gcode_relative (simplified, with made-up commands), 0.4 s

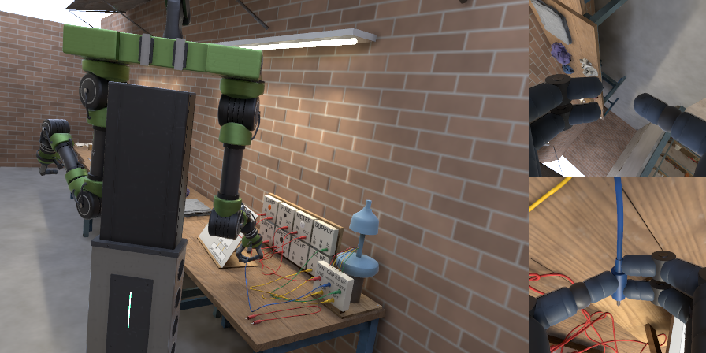R 463 -299 93, 24 8 -97, -7 100 7, 2, tips 0 -8 125, 12 11 130, -12 11 131. L 362 505 418, 75 -1 -66, -47 69 -55, 24, tips 0 21 130, 12 -20 131, -12 -20 130. Base. Camera -1217 -347 808, 98 1 -19, 4 -99 13

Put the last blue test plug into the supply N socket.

T1 G91 G1 X16.0 Y-86.6 Z51.2 A6.2 B8.7 C-20.7 S0.0
T2 G91 G1 X0.0 Y0.0 Z0.0 A0.0 B0.0 C0.0 S24.6
